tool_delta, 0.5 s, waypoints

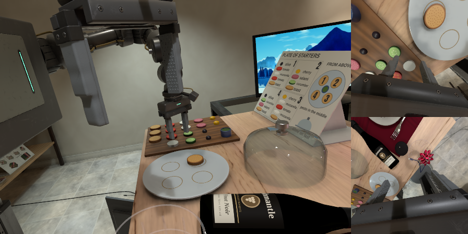R -44 43 236, 0 100 0, -61 0 -80, 110. L -30 279 707, 0 100 0, -78 0 -62, 56. Base. Camera 349, -5 30 95, 99 15 0

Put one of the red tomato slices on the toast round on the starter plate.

R500500500 L409471514500499500500 B500500500
